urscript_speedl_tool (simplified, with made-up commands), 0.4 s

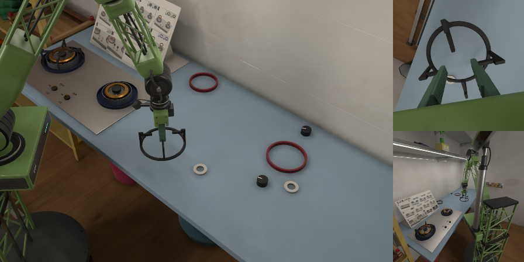R -118 1083 1096, 0 100 0, -12 0 99, 52. Base. Camera 2077, 0 70 72, 100 0 0

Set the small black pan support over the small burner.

speedl(in_tool([0.012, 0.107, -0.005, -0.01, 0.00, 0.58]), a=5)
rq_move(117)
set_base([0.000, 0.000, 0.000])
